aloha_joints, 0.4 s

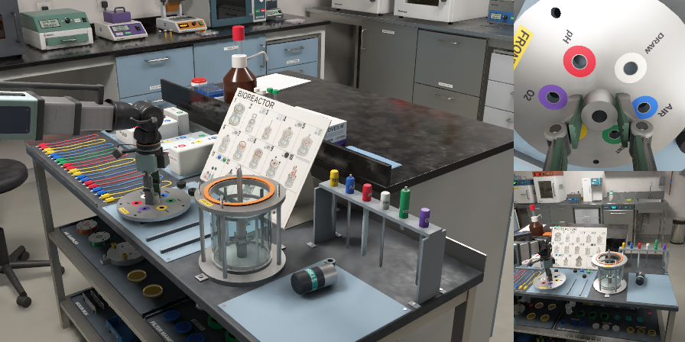R joints 0 78 68 68 1 -78 50, 635 5 824, 0 1 -100, 77 64 1, 31. Torso joints 681. Base. Camera -18 -1361 1501, 55 75 -38, 80 -60 -2
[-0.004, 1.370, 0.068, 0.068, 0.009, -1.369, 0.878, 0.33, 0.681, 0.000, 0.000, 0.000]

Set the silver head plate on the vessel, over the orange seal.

[-0.003, 1.400, 0.067, 0.067, 0.009, -1.399, 0.877, 0.22, 0.681, 0.000, 0.000, 0.000]
